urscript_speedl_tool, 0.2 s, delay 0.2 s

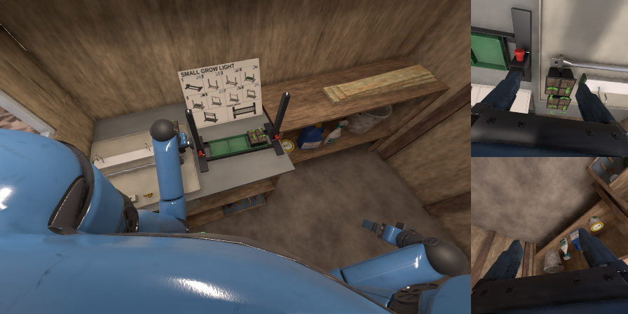R 518 672 99, 19 91 38, -90 0 44, 94. L -241 644 431, -7 94 34, -98 0 -21, 94. Base. Camera 792, 0 86 51, 100 0 0

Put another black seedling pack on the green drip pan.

speedl(in_tool([0.000, 0.000, 0.000, 0.00, 0.00, 0.00]), a=5) # right
rq_move(0) # right
speedl(in_tool([-0.151, 0.028, 0.120, -0.04, 0.16, -0.19]), a=5) # left
rq_move(0) # left
set_base([0.000, 0.000, 0.00])
